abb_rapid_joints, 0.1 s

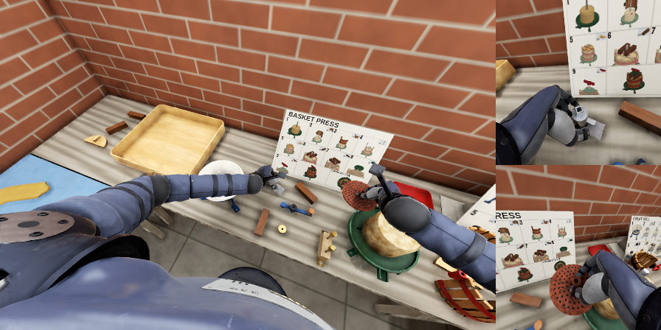R joints 36 62 -65 126 14 -75 120, 488 -256 998, 29 30 -91, 72 -70 0, 7, tips 15 32 124, 15 63 125, 7 45 63, -10 43 56, -22 41 51. L joints 38 23 -79 77 -1 -44 112, 559 32 812, 14 -45 -88, -95 -31 0, 27, tips 15 -18 124, 15 -76 125, 6 -44 74, -10 -40 66, -22 -39 59. Torso joints 842. Base. Head 17 55. Camera 119 21 1543, 55 17 -82, 29 -96 0
T_ROB_R: MoveAbsJ [36.1,62.2,-64.7,125.9,14.0,-75.4,120.3], vmax, fine, tool0;
T_ROB_R: g_MoveTo 6.6;
T_ROB_R: Set_thumb [15.2,32.0,124.3];
T_ROB_R: Set_index [15.3,62.5,125.0];
T_ROB_R: Set_middle [6.5,44.8,62.9];
T_ROB_R: Set_ring [-9.7,42.7,56.2];
T_ROB_R: Set_little [-21.6,41.4,51.0];
T_ROB_L: MoveAbsJ [37.7,22.7,-79.3,76.9,-0.9,-44.0,112.3], vmax, fine, tool0;
T_ROB_L: g_MoveTo 26.7;
T_ROB_L: Set_thumb [15.2,-18.3,123.9];
T_ROB_L: Set_index [15.1,-76.2,125.3];
T_ROB_L: Set_middle [6.0,-43.6,74.2];
T_ROB_L: Set_ring [-10.1,-40.2,65.7];
T_ROB_L: Set_little [-21.8,-39.3,59.4];
Set_torso [842.3];
Set_base [0.0,0.0,0.0];
Set_head [17.0,55.0];

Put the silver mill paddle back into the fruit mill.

T_ROB_R: MoveAbsJ [36.1,62.3,-64.6,126.0,14.0,-75.5,120.3], vmax, fine, tool0;
T_ROB_R: g_MoveTo 0.0;
T_ROB_R: Set_thumb [16.3,43.0,121.4];
T_ROB_R: Set_index [16.3,52.6,122.5];
T_ROB_R: Set_middle [6.5,44.4,63.0];
T_ROB_R: Set_ring [-9.8,43.0,56.1];
T_ROB_R: Set_little [-21.1,41.1,51.5];
T_ROB_L: MoveAbsJ [37.5,22.4,-79.5,76.3,-1.5,-43.6,112.8], vmax, fine, tool0;
T_ROB_L: g_MoveTo 26.6;
T_ROB_L: Set_index [15.1,-76.1,125.2];
T_ROB_L: Set_middle [6.0,-43.7,74.3];
T_ROB_L: Set_ring [-10.2,-41.0,65.4];
T_ROB_L: Set_little [-21.0,-39.3,58.8];
